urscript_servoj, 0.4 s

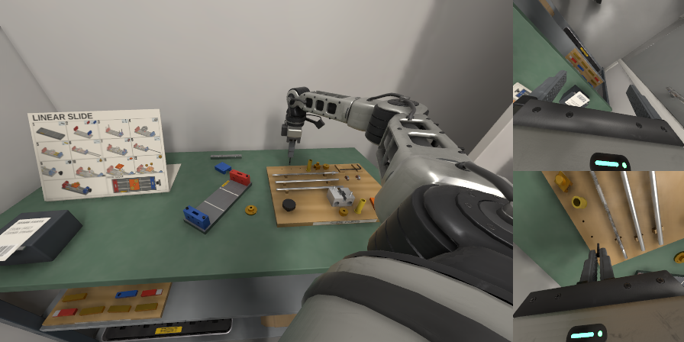R joints 95 72 -98 63 -87 88 134, 444 -562 102, 0 0 -100, -60 80 0, 7. L joints -35 134 52 96 125 -94 38, 420 262 301, 0 0 -100, 0 100 0, 110. Torso joints 435. Base. Head -43 36. Camera 104 -60 444, 59 -55 -59, -68 -73 0
servoj([1.6646, 1.2510, -1.7035, 1.0997, -1.5248, 1.5427, 2.3402]) # right
rq_move(239) # right
servoj([-0.6091, 2.3366, 0.9128, 1.6689, 2.1873, -1.6328, 0.6670]) # left
rq_move(0) # left
set_torso([0.435])
set_base([0.000, 0.000, 0.0000])
set_head([-0.7494, 0.6278])

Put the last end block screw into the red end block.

servoj([1.6652, 1.1135, -1.6674, 1.1902, -1.5315, 1.5731, 2.1179]) # right
rq_move(255) # right
set_base([0.000, 0.000, -0.0003])
